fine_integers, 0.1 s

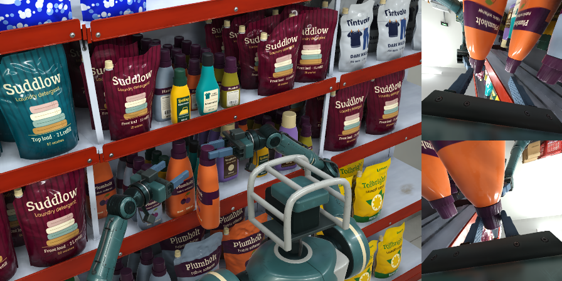R 368 42 1314, 13 99 -1, -99 13 0, 38. L 382 155 1281, 32 -95 6, 95 32 -1, 77. Base. Camera -830 854 2121, 73 -50 -47, -56 -83 0
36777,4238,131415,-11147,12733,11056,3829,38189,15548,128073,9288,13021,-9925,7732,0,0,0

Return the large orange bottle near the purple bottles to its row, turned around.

35789,5750,131605,-12163,11971,12061,0,36525,13288,128370,11027,12033,-11684,7732,3,-4,-1
